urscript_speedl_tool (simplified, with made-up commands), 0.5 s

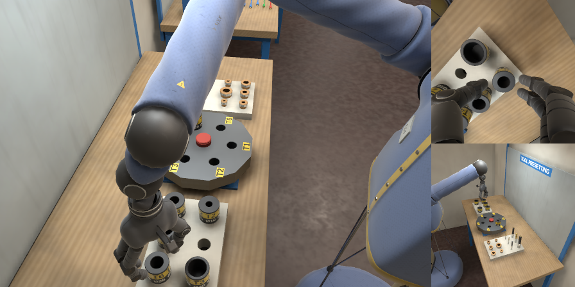R -128 685 359, -2 100 -1, -82 -2 -57, 61, tips 0 -42 177, 15 41 178, -15 41 178. Base. Camera 805, 0 70 72, 100 0 0

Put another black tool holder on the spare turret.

speedl(in_tool([-0.002, 0.000, 0.006, 0.00, 0.00, 0.00]), a=5)
rq_move(152)
set_thumb([0.000, 0.000, 0.000])
set_index([0.000, 0.000, 0.000])
set_middle([0.000, 0.000, 0.000])
set_base([0.000, 0.000, 0.000])
